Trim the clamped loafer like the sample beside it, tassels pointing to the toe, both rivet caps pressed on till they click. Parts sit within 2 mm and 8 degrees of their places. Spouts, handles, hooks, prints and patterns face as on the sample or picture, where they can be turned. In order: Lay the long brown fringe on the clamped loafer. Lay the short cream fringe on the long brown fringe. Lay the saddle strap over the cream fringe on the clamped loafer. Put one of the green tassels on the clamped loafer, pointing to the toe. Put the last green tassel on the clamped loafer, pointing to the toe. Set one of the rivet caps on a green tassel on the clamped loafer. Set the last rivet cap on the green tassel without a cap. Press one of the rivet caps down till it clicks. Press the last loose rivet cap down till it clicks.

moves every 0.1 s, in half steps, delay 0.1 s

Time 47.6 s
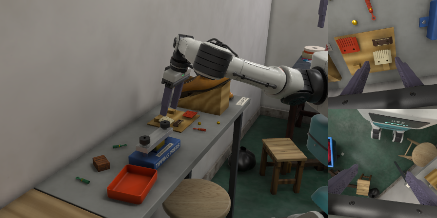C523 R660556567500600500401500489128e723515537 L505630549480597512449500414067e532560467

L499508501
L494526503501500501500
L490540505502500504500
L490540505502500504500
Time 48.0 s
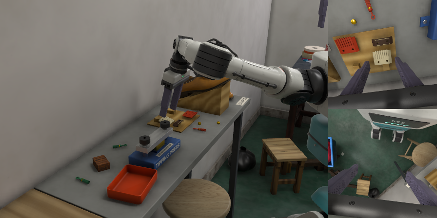C523 R660556567500600500401500489128e723515537 L504634549479597512449500414067e532560468

L493532504
L496522502
L497514500
L499506501
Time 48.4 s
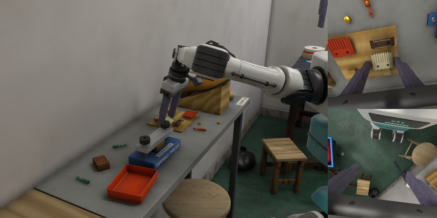C523 R660556567500600500401500489128e723515537 L503641550478597513449500414067e531561469

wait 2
L500498500500500500484
hold
L500500500
hold
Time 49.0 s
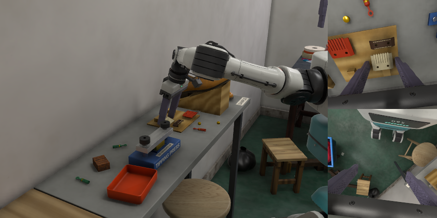C523 R660556567500600500401500489128e723515537 L503641550478597513449500414066e531561469

hold
hold
hold
hold
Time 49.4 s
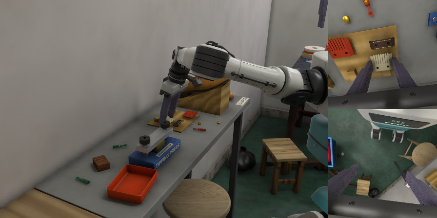C523 R660556567500600500401500489128e723515537 L503641550478597513449500414051e531561469

hold
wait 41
L500498500
L501486501
L504468501
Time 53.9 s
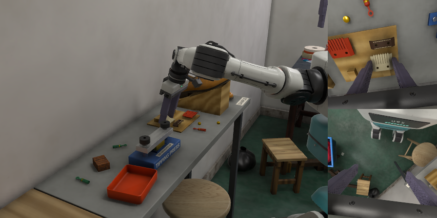C523 R660556567500600500401500489128e723515537 L503640550478597513449500414051e531561469

L516448509500500497500
L529434525497500494500
L542430540494500492500
L551432548494500489500
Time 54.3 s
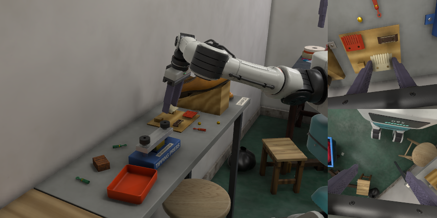C523 R660556567500600500401500489128e723515537 L509626555481598511449500414051e529562473

L550440546495498490500
L544448541496498493500e488498560
L541450541496498493500e507454554
L547442547495500490500e522426556
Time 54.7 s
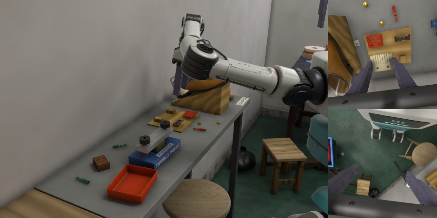C523 R660556567500600500401500489128e723515537 L519614564487599507451499413051e527561486

L553436555495500490500
L560440559495500490500
L564450563497500489500
L566468567497500489500
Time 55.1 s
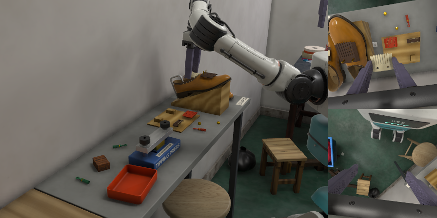C523 R660556567500600500401500489128e723515537 L532601577494600502451499413051e535544501

L566486567497500492500e532472574
L557502556498500493500e522488562
L544510541500500494500
L521508522
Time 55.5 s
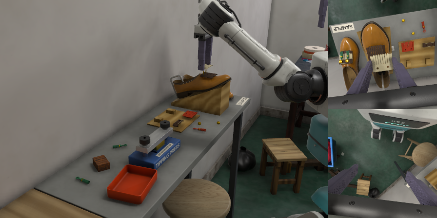C523 R660556567500600500401500489128e723515537 L544600589500600500450499413051e541540515

hold
L500500500
hold
L500504500
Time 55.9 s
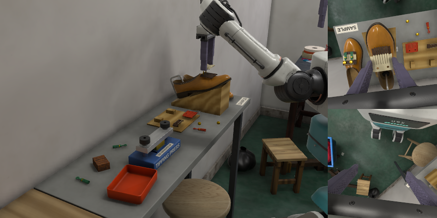C523 R660556567500600500401500489128e723515537 L545601590500600500451500413051e541540515

L499516499
L499526499
L499524499
L500518500
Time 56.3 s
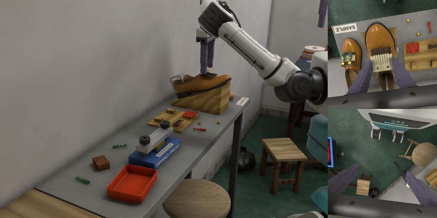C523 R660556567500600500401500489128e723515537 L545605590500600500451500413051e540541515

L500514500
L500512500
hold
hold
